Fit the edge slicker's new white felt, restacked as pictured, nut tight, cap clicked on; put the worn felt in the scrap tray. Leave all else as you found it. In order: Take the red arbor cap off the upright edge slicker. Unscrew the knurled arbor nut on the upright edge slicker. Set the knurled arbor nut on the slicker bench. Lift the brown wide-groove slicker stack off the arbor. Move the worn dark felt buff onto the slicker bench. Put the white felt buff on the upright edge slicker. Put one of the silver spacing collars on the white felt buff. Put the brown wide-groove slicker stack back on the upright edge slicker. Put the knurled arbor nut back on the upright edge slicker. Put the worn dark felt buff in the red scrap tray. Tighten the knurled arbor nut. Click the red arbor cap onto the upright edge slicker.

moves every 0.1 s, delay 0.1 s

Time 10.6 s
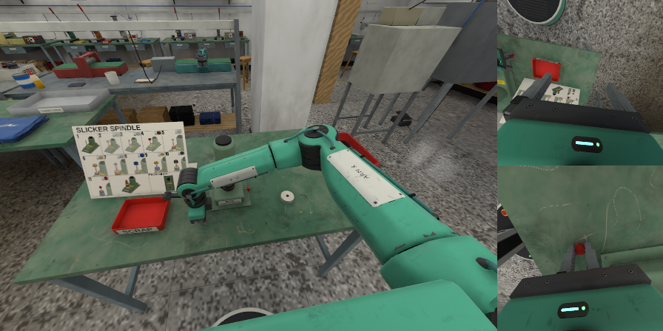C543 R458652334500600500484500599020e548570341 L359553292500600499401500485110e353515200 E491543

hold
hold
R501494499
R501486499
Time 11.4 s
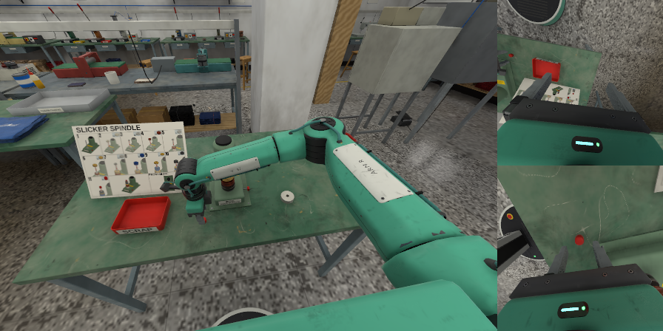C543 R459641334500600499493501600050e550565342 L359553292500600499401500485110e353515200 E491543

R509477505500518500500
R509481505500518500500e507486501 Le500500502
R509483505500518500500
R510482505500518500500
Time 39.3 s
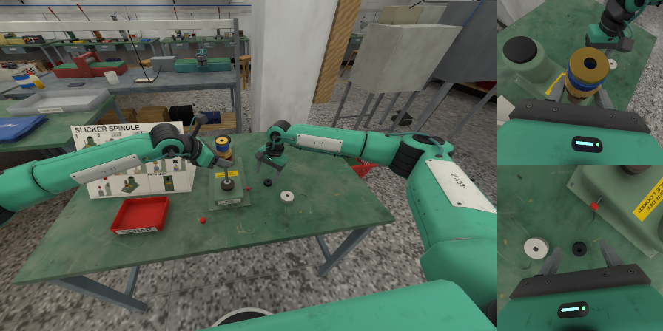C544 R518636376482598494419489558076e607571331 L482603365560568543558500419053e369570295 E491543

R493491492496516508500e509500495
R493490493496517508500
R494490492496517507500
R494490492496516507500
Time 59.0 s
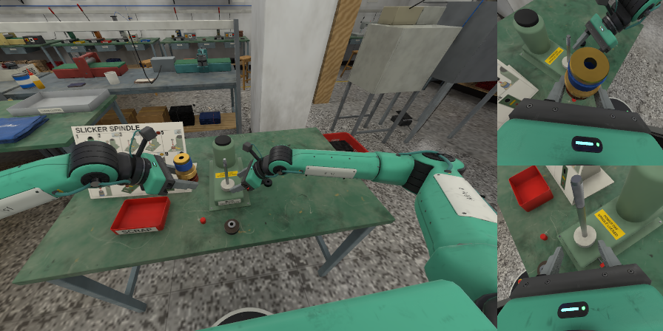C544 R488625357432571519527499596069e616579324 L460595335560568543558500419053e347565264 E491543

R508517449499487500500e512506490
R507518448499487500500e510509490
R506516455500488500500e508507492
R505511469500492500500e504504495
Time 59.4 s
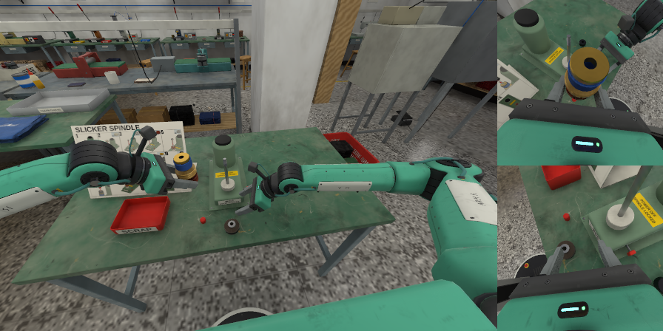C544 R492632336430571506509500600069e623581319 L460595335560568543558500419053e347565264 E491543

R503506481499495500500
R501502492
hold
R500499499
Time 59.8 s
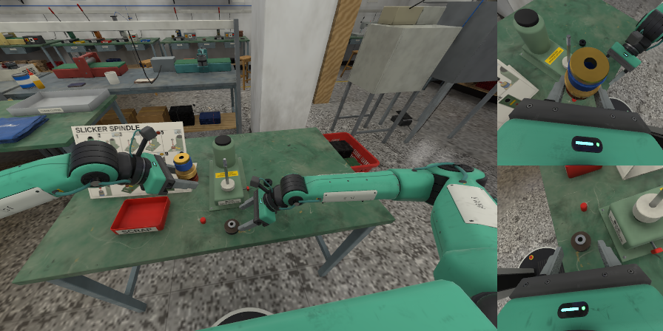C544 R493635327429571500500500600069e624582318 L460595335560568543558500419053e347565265 E491543

hold
R498502499500500500481
R493507499
R486514499
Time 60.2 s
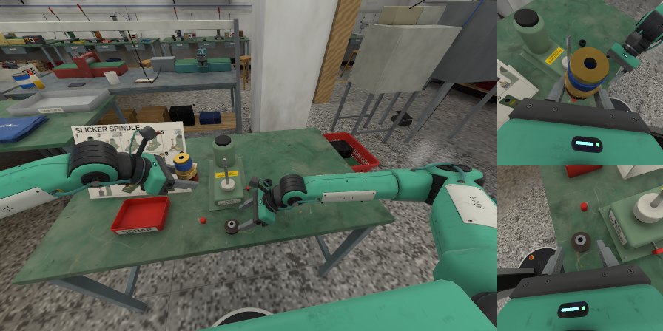C543 R493636327429571500500500600055e624583318 L460595335560568543558500419053e347565265 E491543

R479520499
R479521499
R484516499
R492508499501500500500
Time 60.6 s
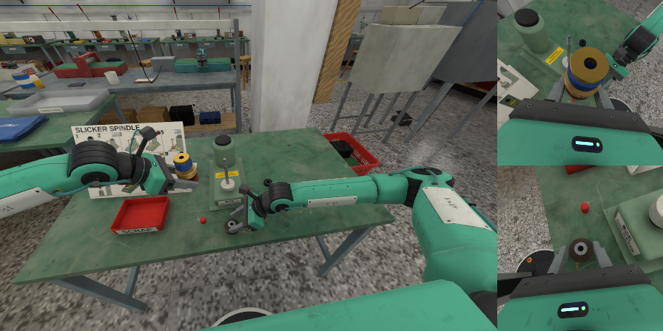C544 R484645327429571500500501600050e616589321 L461595335560568543558500419053e348565264 E491543

R497503498
hold
hold
hold
R501499500500500500460
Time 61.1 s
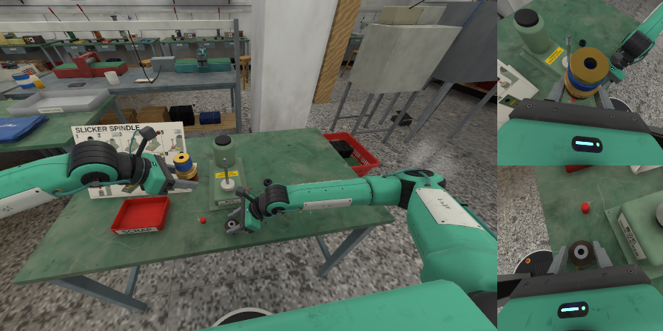C544 R483646327429571500500500600050e614592322 L460595335560568543558500419053e347565264 E491543

R501499499500500500460
R500499499500500500464
hold
R500495499
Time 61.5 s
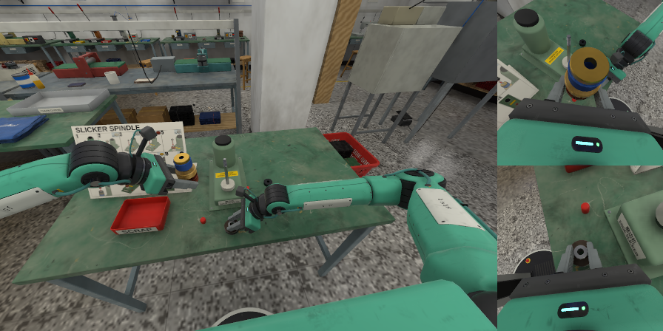C544 R483646327429571500500500600027e614592322 L460595335560568543558500419053e347565264 E491543

R501488499e501491503
R501476503500501500500e502485505
R501464509500503500500e502482505
R501457517500505500500e502477506
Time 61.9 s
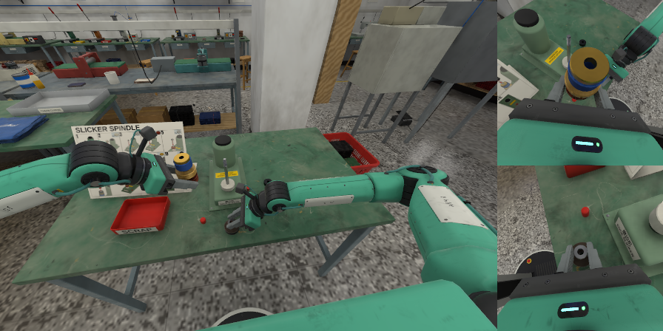C544 R483641328429571501501500600027e614588323 L460595335560568543558500419053e347565264 E491543

R502456523500507500500e501475506
R502456528500508500500
R502457530501509500500
R502458531501509500500
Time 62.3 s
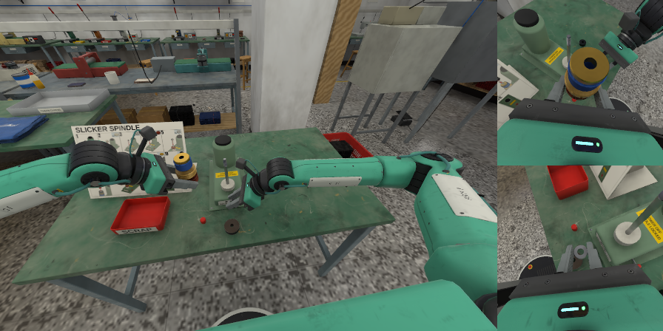C544 R484622337430571507511500599027e615578325 L461595335560568543558500419053e348565264 E491543

R502460533500508500500
R502461535500508501500e497478505
R503464535500508501500e495479505
R503470530501507500500e496485504
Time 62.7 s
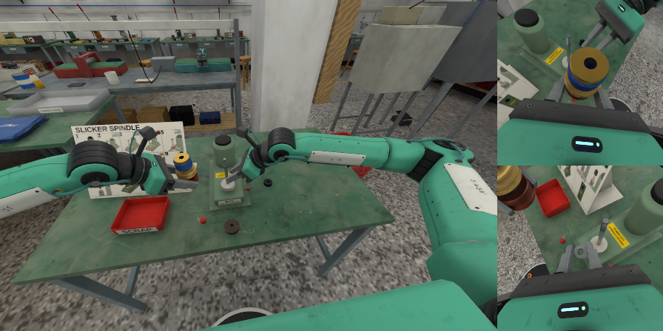C544 R484605352431571516523500597027e614569327 L461595335560568543558500419053e347565264 E491543

R502479521501505500500
R501488511500503500500
R501494504500502500500
R501498500
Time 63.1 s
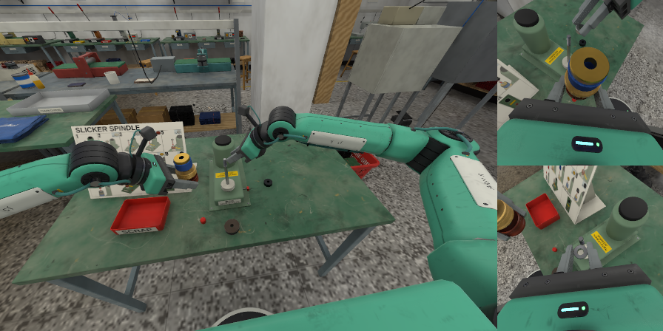C544 R485596362433571521530500595027e613565329 L461595335560568543558500419053e348565264 E491543

hold
hold
hold
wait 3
R493500501
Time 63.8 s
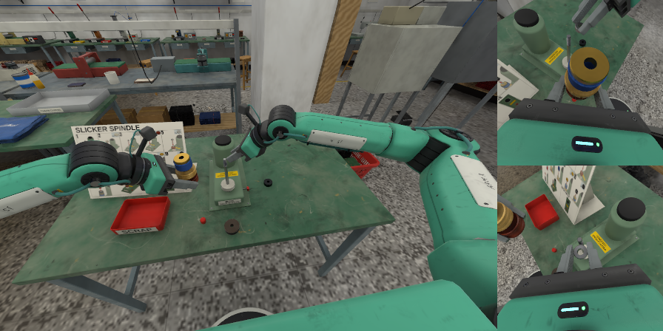C544 R485596362433571522531500595027e613564329 L460595335560568543558500419053e347565264 E491543

R485501503
R481501505
R483501505
R491504502
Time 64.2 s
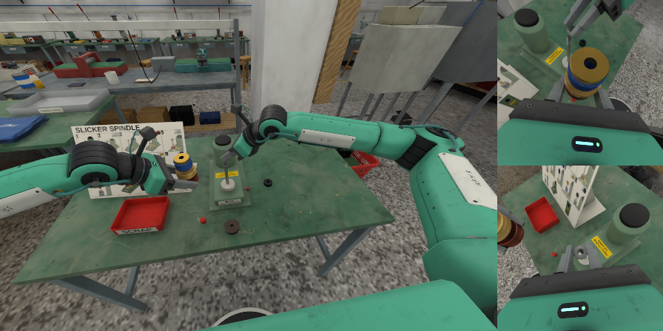C544 R479596364433571522531500595027e608565331 L461595335560568543558500419053e348565264 E491543

R498508500
R501510499499500501500
R501511500497500501500
R502513501495500502500
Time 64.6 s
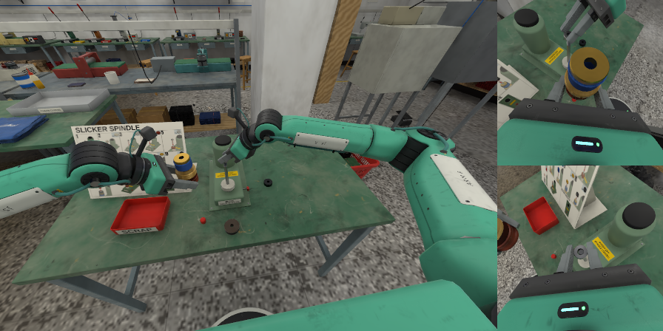C544 R477600365433571521531501595027e605567332 L461595335560568543558500419053e347565264 E491543

R502515501493500502500
R501518500495500502500
R501522500
R501526499503500499500
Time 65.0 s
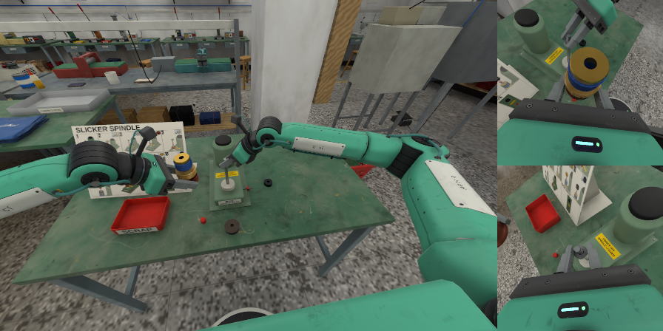C543 R477608365431570515531509595027e606572332 L461595335560568543558500419053e348565265 E491543

R501529499506500498500e497508500
R501530498505500498500
R501528498503500499500
R501528498503500499500
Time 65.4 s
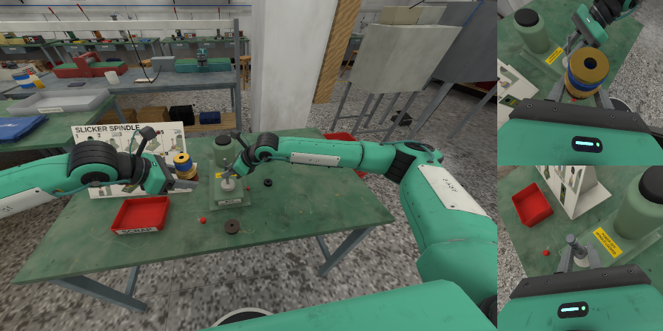C544 R477620365432571519531503595027e606576331 L461595335560568543558500419053e348565264 E491543

R501526498503500499500
R501519498
R501510498
R501503498
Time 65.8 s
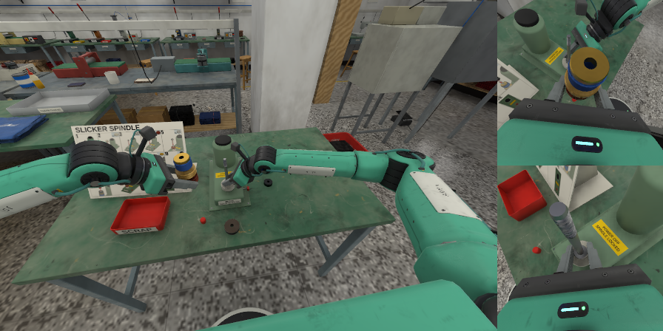C544 R477630365433571522531500595027e605582330 L461595335560568543558500419053e348565264 E491543

hold
hold
R501501498500500500536
hold
hold
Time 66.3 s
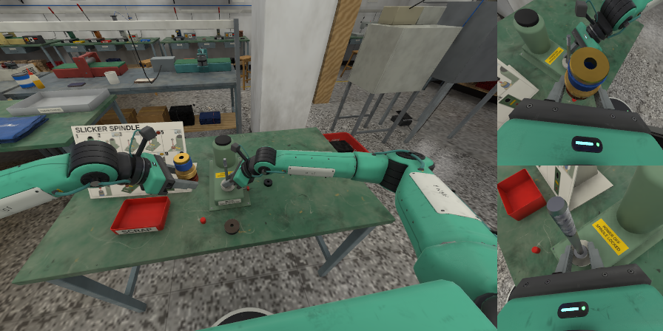C544 R477631365433571522531500595041e605583330 L461595335560568543558500419053e348565264 E491543

hold
hold
R500498499
R503495498
R508490497
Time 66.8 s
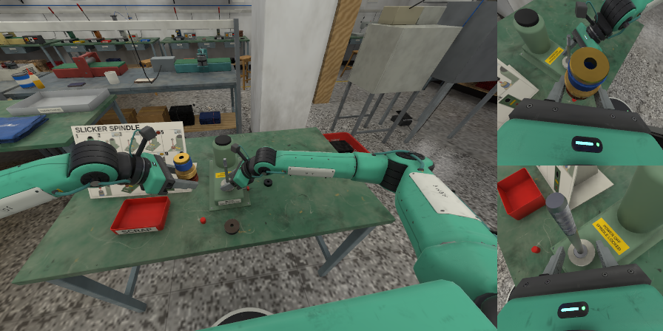C544 R477631365433571522531500595063e605583330 L461595335560568543558500419053e348565264 E491543

R516486496500498499500
R526483497500496496500
R529486499501493492500 L502499501
R527495503501490489500e509480499 L505499504
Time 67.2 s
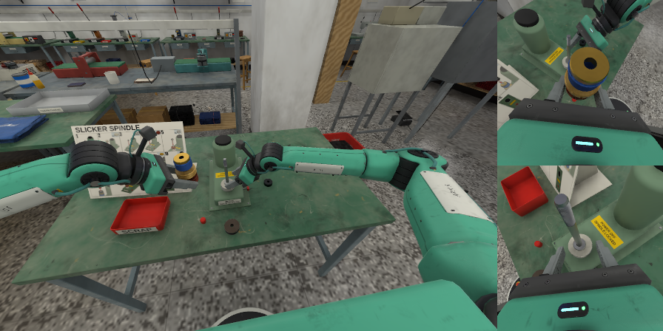C544 R484626364434573520528499596063e610579328 L461595335560568543558500419053e348565264 E491543

R524503507500488488500e502482502 L509499511
R522506510500488487500e496488504 L515499520
R521507510501488487500e495492504 L520499526
R522508509501488487500 L523498530
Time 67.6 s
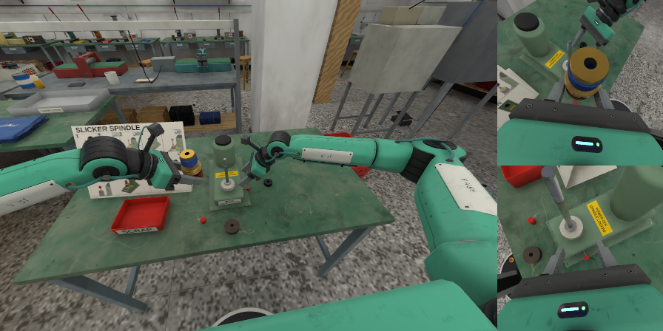C543 R494626367445583511512494599063e613571328 L464595340560568543558500419053e351566271 E491543

R522507508501488487500 L524498531
R521507508501488487500 L524498531
R521506509501488486500 L523498530501499499500
R521506510501488486500 L522498528
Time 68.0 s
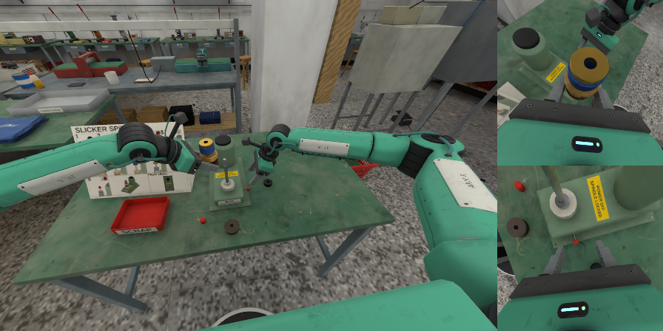C544 R503630371461592504492492599063e610568330 L474596354560568542558500419053e360567285 E491543

R521506510501488487500 L518500523
R521506510501489487500 L512504515
R522506510501489487500 L506507507
R521506509501488487500 L501508502
